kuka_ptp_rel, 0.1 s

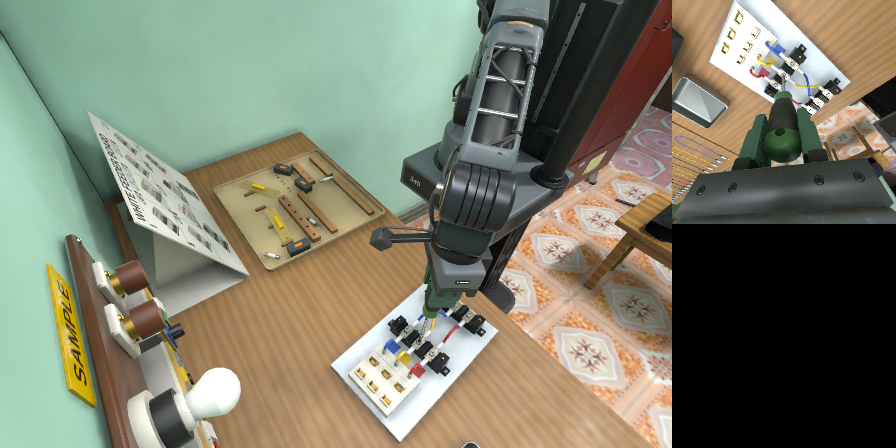R joints -34 30 88 -1 63 70, 478 277 1008, 1 -2 -100, -58 -82 1, 31. Torso joints 498. Base. Camera 796 447 1484, -41 -56 -72, -81 58 0

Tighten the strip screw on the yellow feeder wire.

PTP_REL {A1 0.09, A2 0.22, A3 -0.34, A4 0.14, A5 0.35, A6 12.18}
GRIP(21.7)
